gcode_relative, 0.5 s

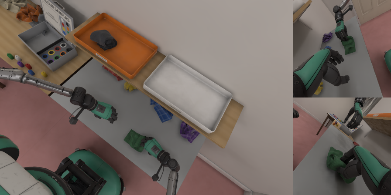R 462 -187 30, 6 40 -91, 12 91 41, 7, tips 16 32 125, 21 56 126, 4 53 126, -13 49 121, -27 49 109. L 433 56 142, -1 0 -100, -34 94 0, 49, tips 15 -15 124, 21 -79 126, 4 -79 126, -13 -80 122, -27 -82 109. Base. Camera 322 -179 978, 38 15 -91, 58 -81 11

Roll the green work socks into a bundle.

T1 G91 G1 X-0.5 Y0.1 Z-2.1 A0.0 B0.0 C0.0 S0.4
T1 M100 (thumb) -0.3 1.2 -0.8
T1 M100 (index) -0.2 -2.1 -0.4
T2 G91 G1 X0.0 Y0.0 Z0.0 A0.0 B0.0 C0.0 S49.7
